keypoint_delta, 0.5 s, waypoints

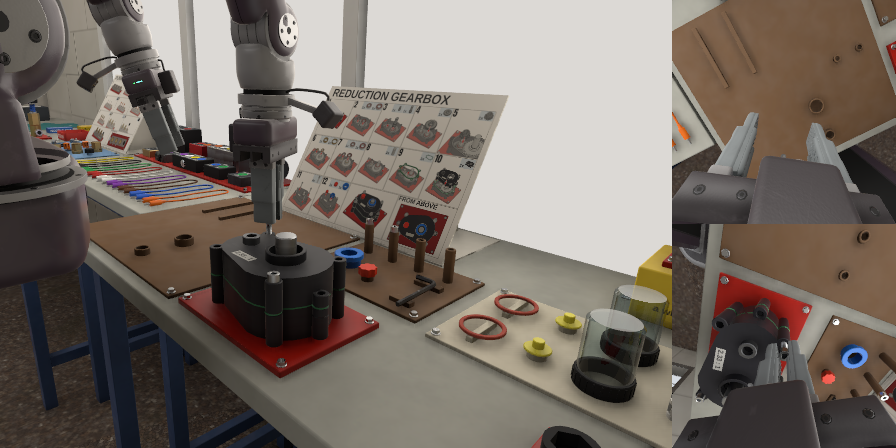R -85 175 603, 0 100 -1, 27 0 96, 11. L -285 121 829, 30 95 4, 12 1 -99, 57. Base. Camera 1168, 1 30 95, 100 -3 0

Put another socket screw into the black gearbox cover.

R499512498522500518478500487 L500500500 B500500500
